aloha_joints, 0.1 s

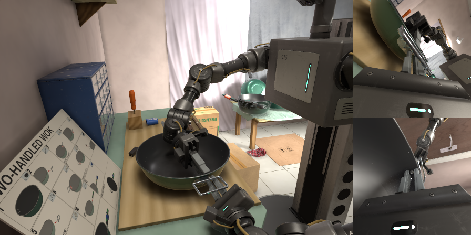R joints 83 -5 -127 55 24 42 -171, 541 212 86, -29 91 -28, 1 30 95, 12. L joints 54 57 -90 83 15 60 -69, 527 243 73, 11 -99 8, -72 -2 69, 7. Torso joints 600. Base. Camera 699 729 475, -15 -92 -36, -98 18 -5
[0.946, 0.990, -1.572, 1.457, 0.267, 1.050, -1.202, 0.06, 1.445, -0.092, -2.210, 0.967, 0.420, 0.737, -2.987, 0.11, 0.600, 0.000, 0.000, 0.000]

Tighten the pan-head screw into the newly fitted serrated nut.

[0.947, 0.989, -1.572, 1.457, 0.267, 1.049, -1.203, 0.00, 1.438, -0.097, -2.205, 0.958, 0.420, 0.739, -2.985, 0.11, 0.600, 0.000, 0.000, 0.000]
